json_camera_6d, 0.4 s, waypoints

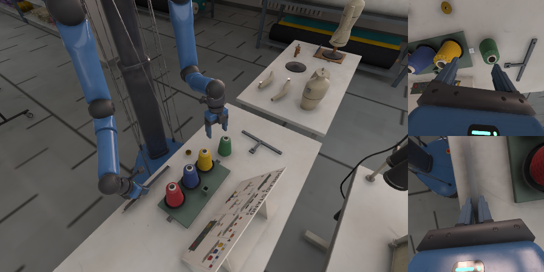R -270 242 943, 29 32 90, 81 42 -41, 15. L 60 -22 971, 6 73 68, 84 -40 35, 76. Base. Camera 884, -1 -68 -74
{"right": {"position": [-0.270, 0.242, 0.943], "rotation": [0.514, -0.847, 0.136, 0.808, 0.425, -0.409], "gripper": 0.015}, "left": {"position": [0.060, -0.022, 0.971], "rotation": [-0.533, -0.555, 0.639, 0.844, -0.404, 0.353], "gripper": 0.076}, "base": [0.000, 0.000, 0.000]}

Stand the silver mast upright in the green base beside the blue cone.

{"right": {"position": [-0.200, 0.196, 0.811], "rotation": [0.285, -0.840, 0.463, 0.955, 0.208, -0.211], "gripper": 0.005}, "left": {"position": [0.060, -0.022, 0.971], "rotation": [-0.533, -0.555, 0.639, 0.844, -0.404, 0.353], "gripper": 0.076}, "base": [0.000, 0.000, 0.000]}
